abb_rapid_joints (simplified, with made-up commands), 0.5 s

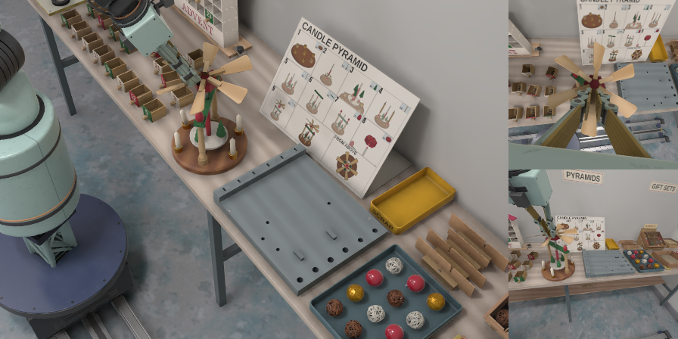R joints 74 1 140 46 23 97, 265 -459 248, 37 -26 -89, -53 -85 3, 10. Torso joints 19. Base. Camera -647 -1267 1281, 54 37 -75, 56 -83 -1
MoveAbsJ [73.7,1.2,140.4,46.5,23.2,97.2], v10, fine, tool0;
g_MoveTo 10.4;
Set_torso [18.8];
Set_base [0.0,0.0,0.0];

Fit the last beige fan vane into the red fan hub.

MoveAbsJ [73.7,1.2,140.4,46.5,23.2,97.1], v10, fine, tool0;
g_MoveTo 25.4;
Set_base [0.1,0.1,0.0];
